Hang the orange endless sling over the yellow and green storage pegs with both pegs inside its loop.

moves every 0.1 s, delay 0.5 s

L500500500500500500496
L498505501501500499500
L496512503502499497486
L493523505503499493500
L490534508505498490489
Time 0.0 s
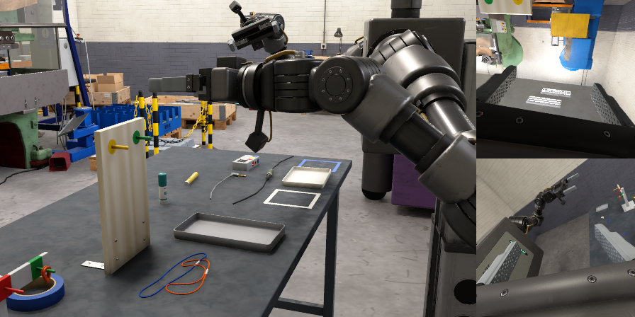C514 R509506593499510401408539505110e547546686 L473523461413507549450482415110e577551397

L488544512506497487500
L489548515507497486488e490498499
L490550516508497485500
L492552517508498485489
L493551518507498485500
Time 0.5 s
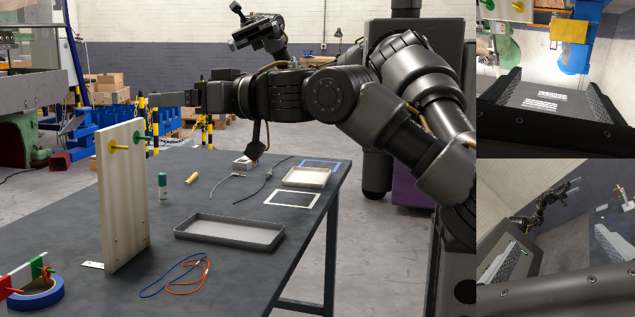C514 R509506593499510401408539505110e547546685 L470532463413513548451491413085e576552397

L494552517507497485491
L495549515506496484500
L498545512505495484494
L500538510502494484500
L502531507499493483495
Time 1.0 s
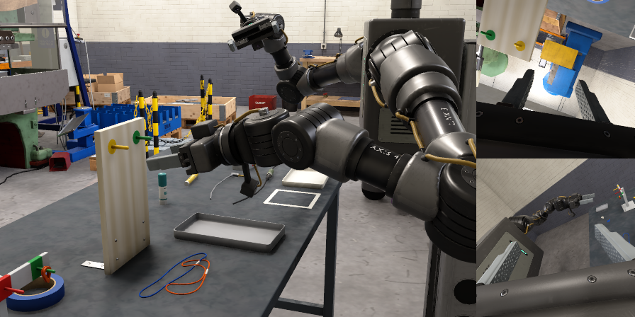C514 R509506593499511401408539505110e546546685 L465560472417529547456516412062e568553397

L502525504497493483500
L503524503496492483495
L504524502496492483500
L504524502496492483494
L505525502496492483500
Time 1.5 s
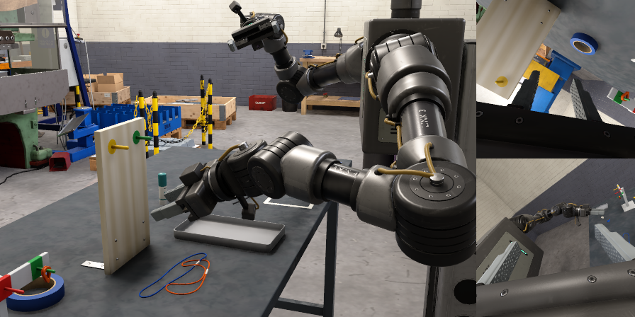C514 R509506592499511401408539505110e546546685 L463582478424550541473533410042e556552399

L505524503496492483495e458505525
L506523505496492482500e457498524
L506523505495491482500e458496524
L507523506495491483500e460489524
L508522507496492483500e463481521
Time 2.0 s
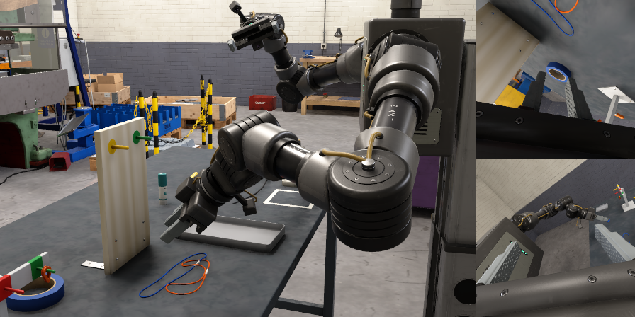C514 R509506593499511401408539505110e546546685 L465596479438574526497532405031e536552406

L508521507496492483500e465478521
L509522508496492483500e468481523
L510522508496492482500e471485525
L511520508496492483500e474490527
L510518508496492485500e479495524
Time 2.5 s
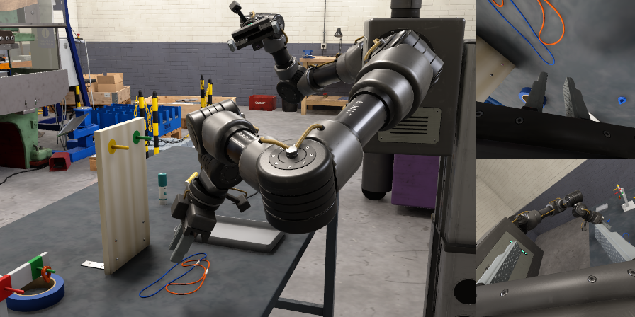C514 R509506593499510401408539505110e547546685 L469608482461591512521522405026e515548417

L509516508497493487500e483497522
L507511506498496490500e488496515
L504506503499498494500e492496510
L502503502e496497505
L501501501500499499500
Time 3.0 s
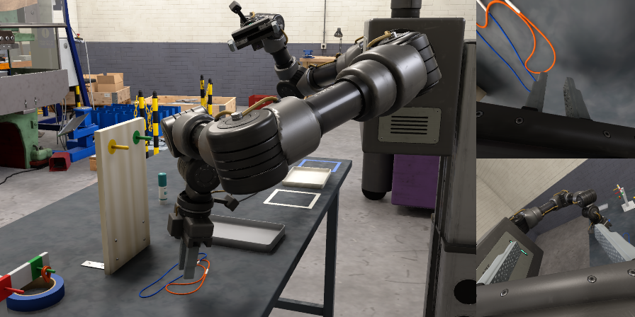C514 R509506593499510401408539505110e547546685 L473619486490599502540506408026e500541430

hold
hold
hold
L499501500
L499503500500499500500
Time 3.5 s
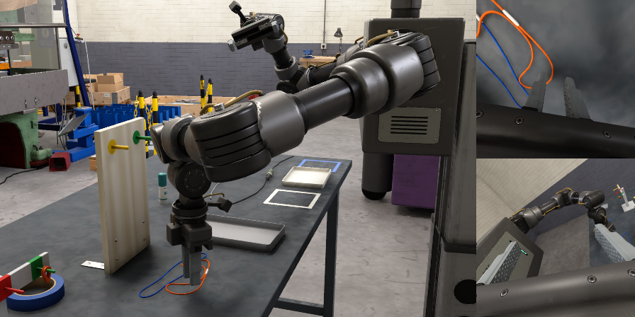C514 R509506593499510401408539505110e547546685 L475623488500600500545500411026e496539435

L499505501500498500500e498497501
L499506501500498500500e498496501
L498505501500498501500e498495501
L499505500500497501500e498496502
L499505500e498497502
L499505501500498500500e498498502
L499505501e498498502
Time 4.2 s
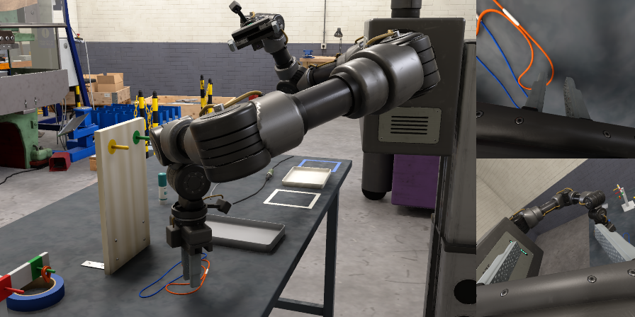C514 R509506593499511401408539505110e547546685 L475624488500600500547500411026e496539436

L499505500e499498501
L500505500e499498501
L500505500e498497502
L500505500e499499501
L500505500e500501500
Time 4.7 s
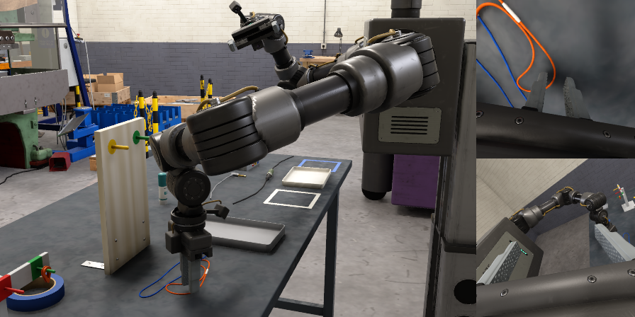C514 R509506593499510401408539505110e547546685 L474627489500600500550500414026e495537437

L500505500e500502501
L500500500
hold
hold
hold
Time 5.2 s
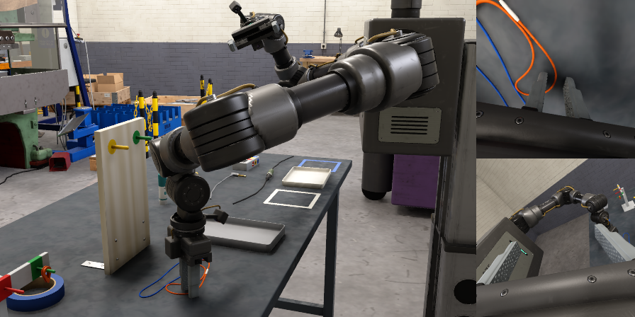C514 R509506593499510401408539505110e547546685 L474630489500600500550500413026e494537438

hold
hold
L500500500500500500474
hold
hold
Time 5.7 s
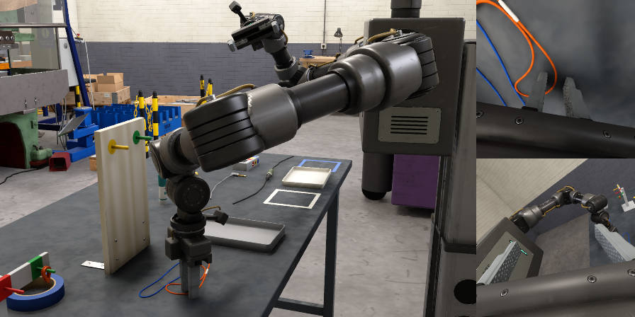C514 R509506593499510401408539505110e547546685 L474630489500600500550500414026e494536438

hold
hold
hold
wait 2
L500495499501499502500
L500490499501498504500
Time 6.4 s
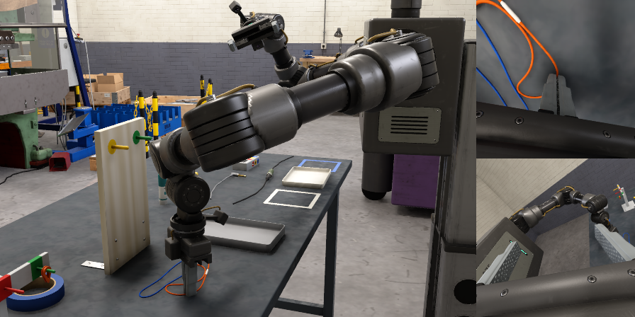C514 R509506593499510401408539505110e547546685 L474630489500600500550500413001e494536438

L500483498501498505500
L500478498501497507500
L499472498501496510500e503479489
L498466498501496512500e502472490
L498459497502495514500e504468490
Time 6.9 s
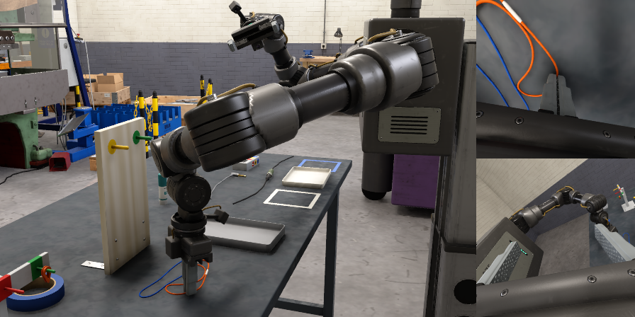C514 R509506593499510401408539505110e547546685 L474628488497600500551502414001e495535436

L499455496502494515500e503463491
L498451496502494516500e503457496
L498449496503494515500e502450501
L498449496503494508500e508448496
L498449496504494501500e514457493
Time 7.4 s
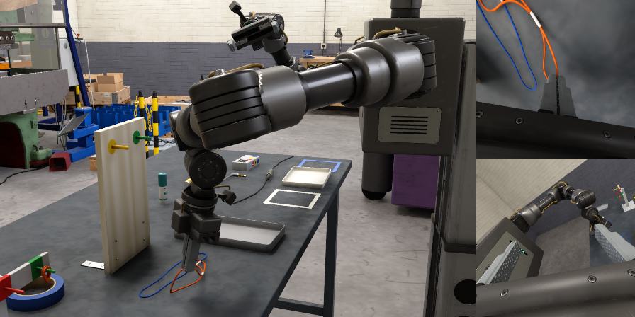C514 R509506593499510401408539505110e547546685 L473612487477597502556515418001e497524430

L495448499505494499500e517458493
L492448503505494498500e516461495
L489449509506494498500e513467501
L486452516506493498500e507472506
L482456524506493499500e502469516
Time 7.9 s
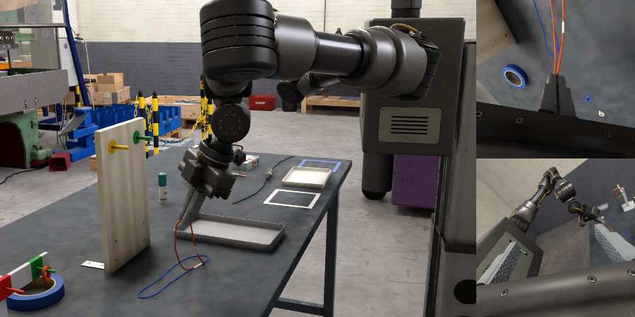C514 R509506593499510401408539505110e547546685 L472584485458591503560531426001e501499427

L478461529506493499500e499467523
L477469531505494499500e494474527
L477474533505495499500e491482528
L480481530504496499500
L482484527504496500500
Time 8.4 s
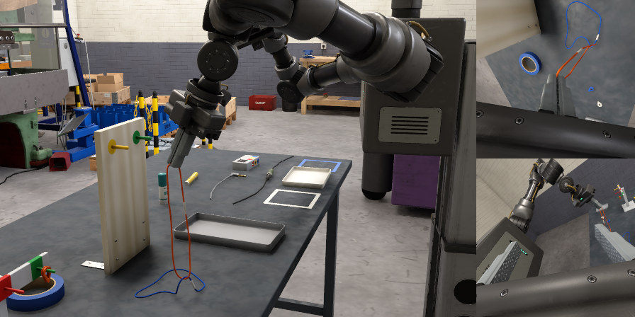C514 R509506592499510401408539505110e547546685 L466558491459591509570537438001e507480429

L485488521503497500500
L488491517503498500500
L492494512502498500500
L495496507
L498498503
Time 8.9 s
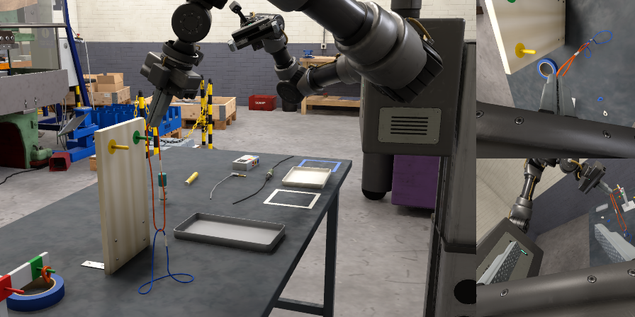C514 R509506593499510401408539505110e546546685 L454545508460591512576540449001e502471443

L500499501
hold
hold
hold
hold
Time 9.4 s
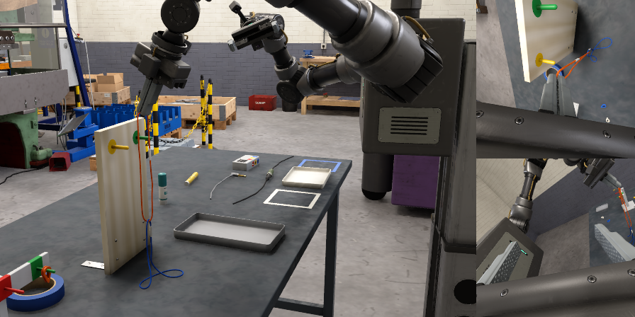C514 R509506593499510401408539505110e546546685 L450541513460591514577541452001e500469448

hold
hold
hold
hold
hold
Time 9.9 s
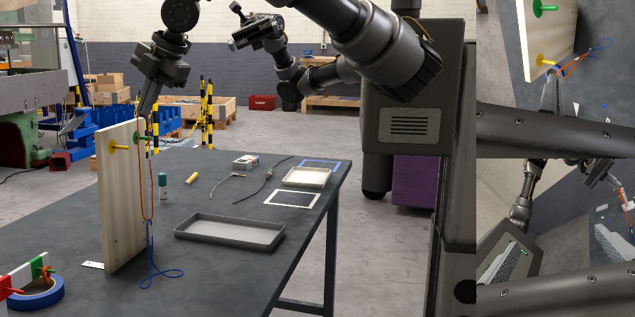C514 R509506593499510401408539505110e547546685 L450541513460591514577541452001e500469448

L494499500
L488498501
L483498503
L482498504
L482498506
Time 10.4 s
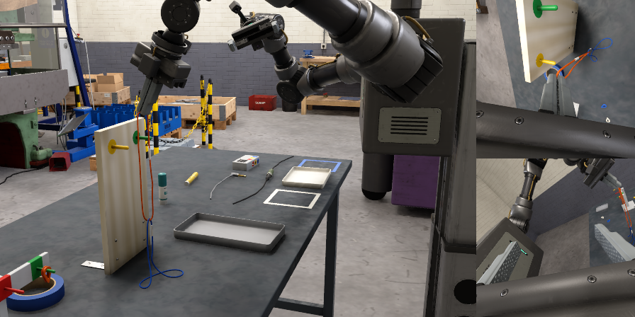C514 R509506593499510401408539505110e547546685 L450541513460591514577541452001e500469448

L482498506
L482498507e496498513
L483498507
L488497508500503501500
L495499510500506501500
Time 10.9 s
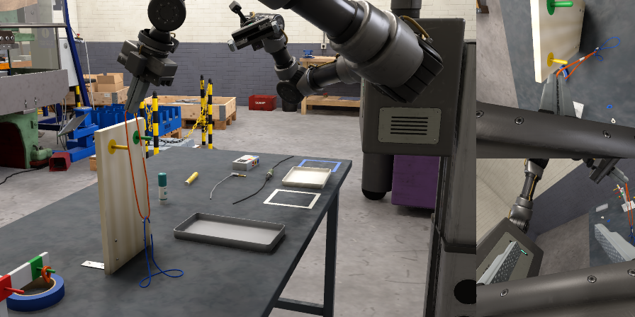C514 R509506593499510401408539505110e546546685 L442540515460591514577541452001e498470452

L502499513500509501500
L506499515500513500500
L509499518500516500500
L510500520500517501500
L512502519499517501500
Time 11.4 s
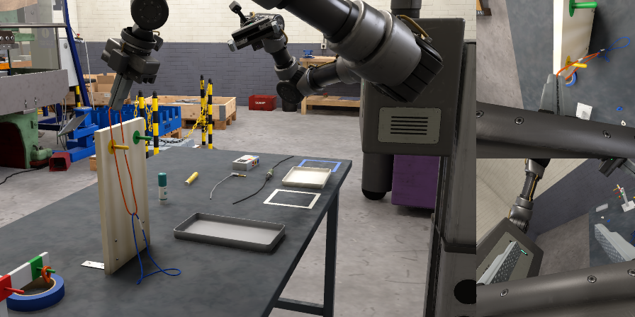C514 R509506593499510401408539505110e546546685 L434540519460591515575541448001e495470458

L514503516499518500500
L516504512500517500500
L517505509500516500500
L516506508500513500500
L512506508500508500500e500499500
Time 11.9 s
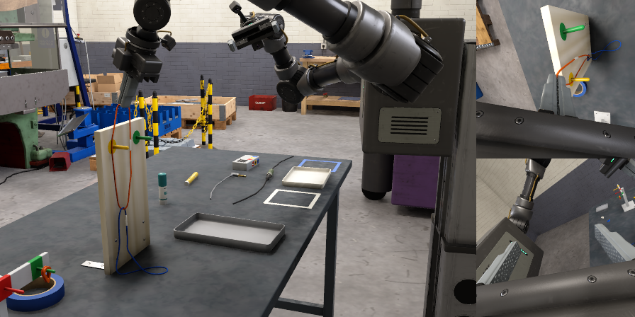C514 R509506593499510401408539505110e547546685 L439540529465590525557542429001e495471459

L509509512500502500500
L508512515500497500500
L507516516500495500500
L504515514500494500500
L502511509500492500500
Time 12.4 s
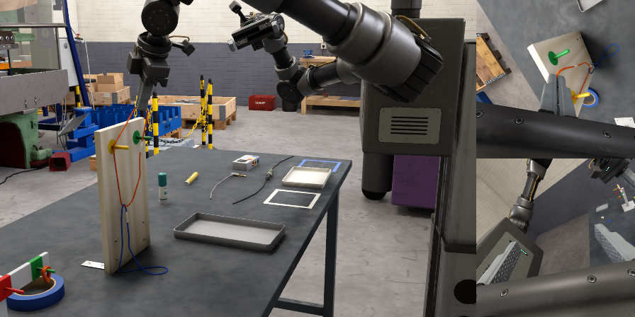C514 R509506592499511401408539505110e547546685 L447543534473591532537541417001e494472458

L499507504501489500500
L497506502501486500500
L496507501501484499500
L495508501501483499500
L494508500500483500500
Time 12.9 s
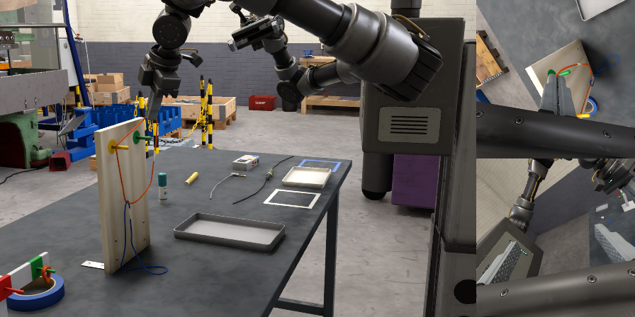C514 R509506593499510401408539505110e547546685 L449550542470591529545541420001e491474465

L495507498500485500500
L497507497500486500500
L498505497500489500500e500498509
L499503497500492500500
L499501498500495500500
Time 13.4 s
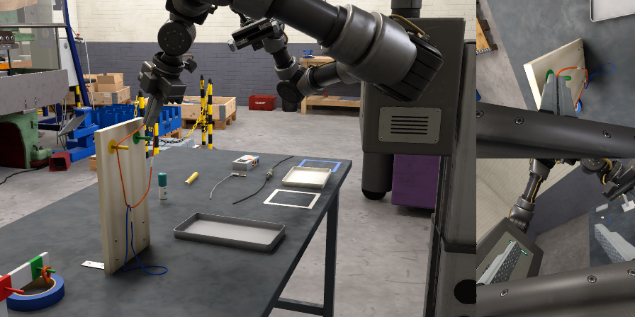C514 R509506593499510401408539505110e547546685 L447554542463590521566542438001e489475471

L499502499500497500500
hold
hold
hold
hold
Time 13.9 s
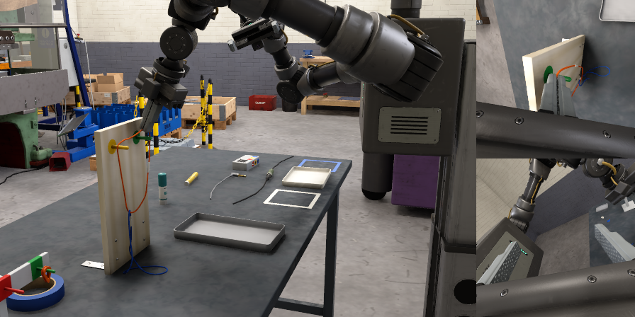C514 R509506593499510401408539505110e547546685 L446556541460591514577542451001e489475475

hold
hold
hold
hold
hold
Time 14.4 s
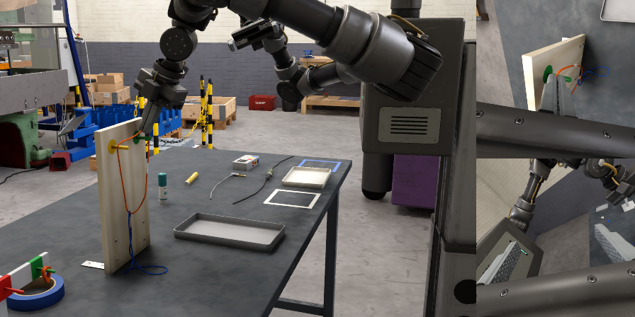C514 R509506593499510401408539505110e547546685 L446556541460590514577542452001e488476475

hold
L501500500500500500512
hold
hold
hold
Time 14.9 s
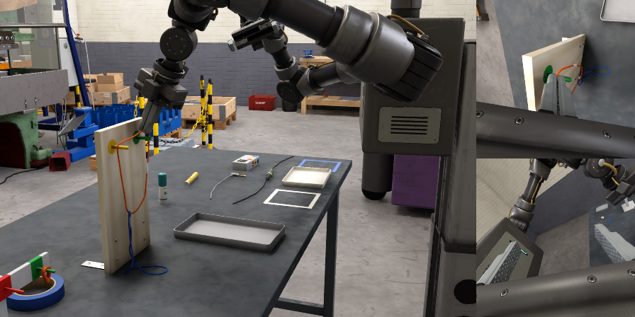C514 R509506593499510401408539505110e547546685 L446556541460590514577542452001e488476475

L500498499
L501493499
L503486499500500500503
L506481497
L509479495501498499500
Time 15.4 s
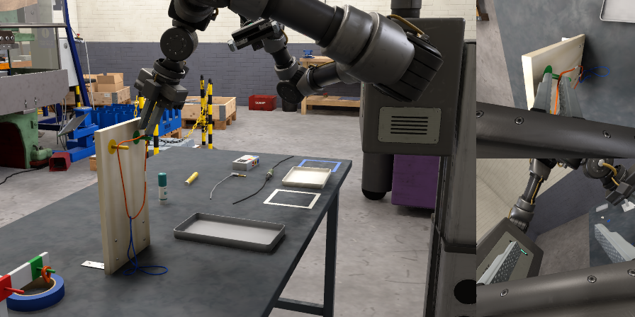C514 R509506593499510401408539505110e547546685 L446556541460590514577542452013e489476475

L514482492503494499500
L519487489504491498504
L524490486505488497500
L526492484506487497500e509491482
L524494485506488497500
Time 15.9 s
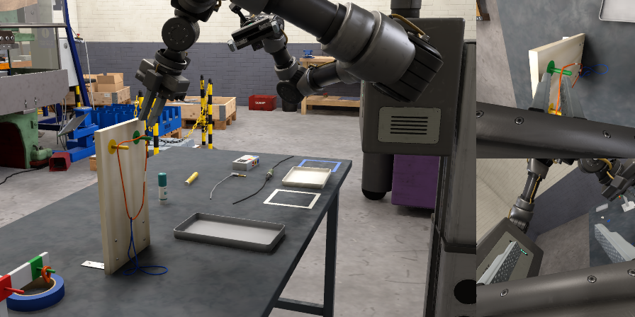C514 R509506593499510401408539505110e547546685 L448549540460591514578542453016e491471473

L520496488505490497500
L514497492503493498500
L508498495501496499503
L504499498
hold
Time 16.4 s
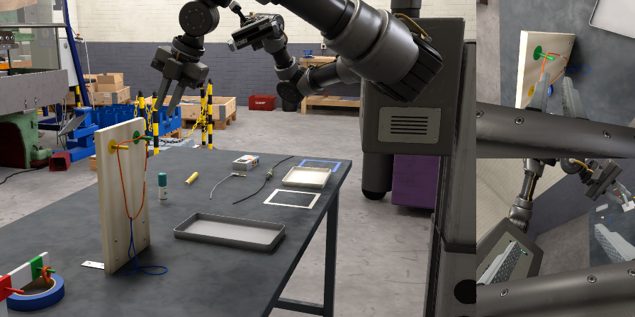C514 R509506593499510401408539505110e547546685 L460544533460591515587542474020e495467464

hold
hold
hold
L500504499501498499500
L500508497503495499500
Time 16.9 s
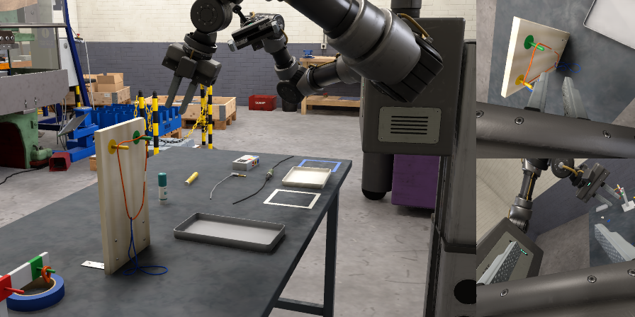C514 R509506593499510401408539505110e547546685 L465543530461591514589541482023e497466461

L500513494504492498500
L501518491505489497500
L501523490506486497500
L500525489507485497500
L500526489507485497500e495516489
L500526489507485497500
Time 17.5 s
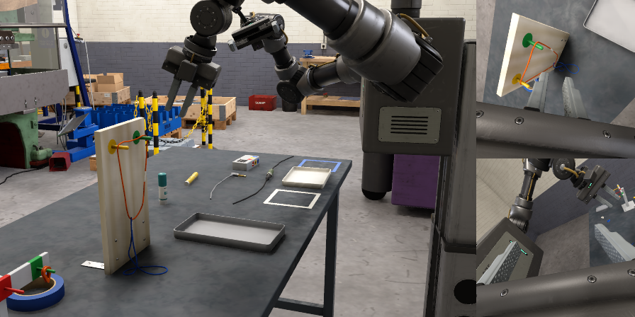C514 R509506593499510401408539505110e547546685 L465546529462591515591540490023e496468460

L500525490507484497500
L500526490508484497500
L499526491508485497500
L498526491507485497500
L497526491507484496500
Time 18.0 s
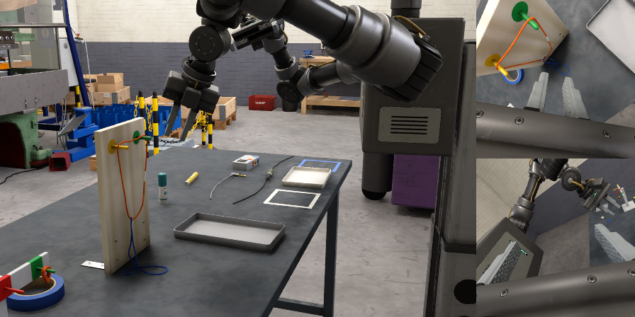C514 R509506593499510401408539505110e547546686 L465559523462591516592534520023e493477455

L497526492507484496500
L497525493508484497500e498519492
L496526493507485497500e498520493
L493533492507486497500e498526492
L490541492506488498500
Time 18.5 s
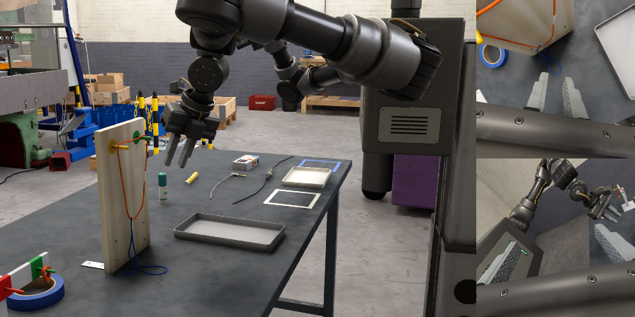C514 R509506593499511401408539505110e547546686 L464573518463591518583524550023e490489449

L487546492505489498500
L485548493505490498500
L483548495505490498500
L483546496505491499500e500531501
L484541498504492499500e499528502
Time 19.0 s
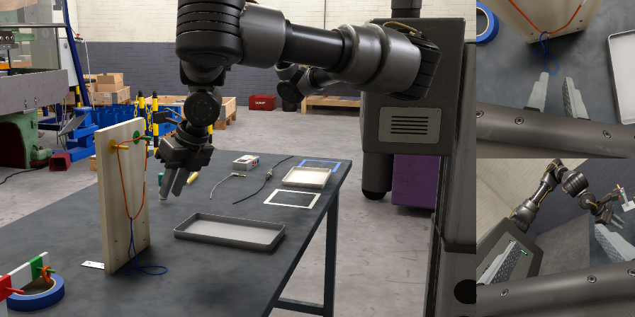C514 R509506593499510401408539505110e547546685 L461591514463591519567512573023e489503445

L485534499504493499500e500525504
L489524500503495499500
L493514500502497500500
L497506500
hold
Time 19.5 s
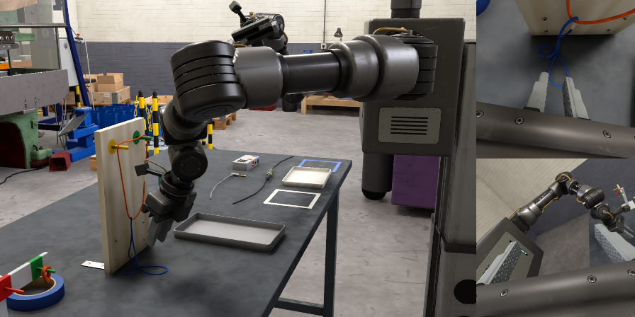C514 R509506593499511401408539505110e547546685 L452616512463591520553503585023e488521445

L501500500500500500500
hold
hold
L500502501
L499504502
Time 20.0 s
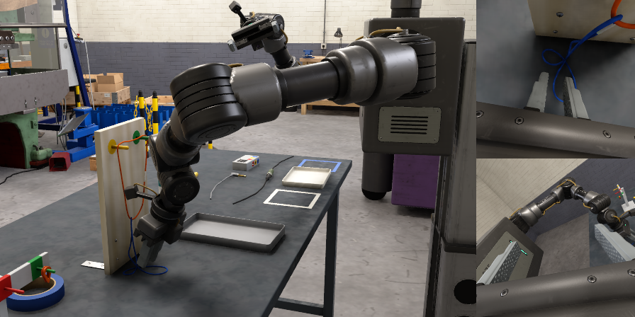C514 R509506593499510401408539505110e547546685 L448623511463590521548500588023e488527445

L499505502
L499504502
L500504502
L500505502
L500506501499500500500
L500505500
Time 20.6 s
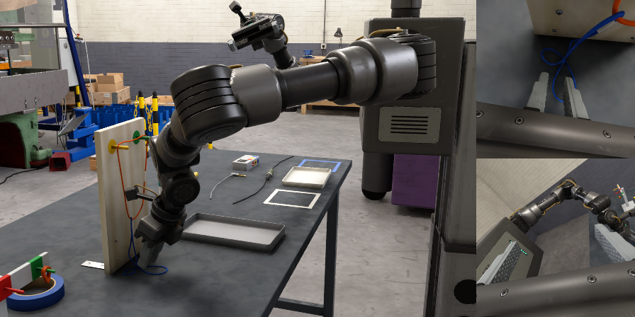C514 R509506593499510401408539505110e547546685 L448625512463591521548500588023e488528446

L500505500
L500505500
L500505500
L500505500
L500500500
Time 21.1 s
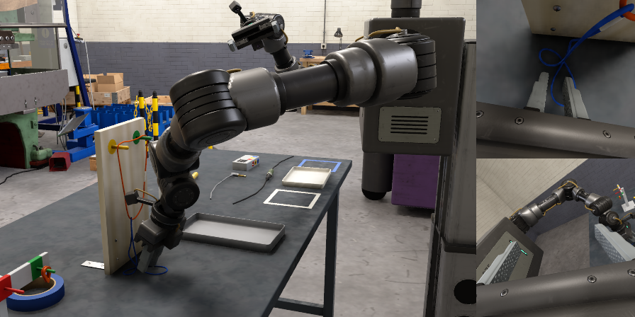C514 R509506593499510401408539505110e547546685 L448627513463591520548500588023e487530448

hold
hold
hold
hold
hold
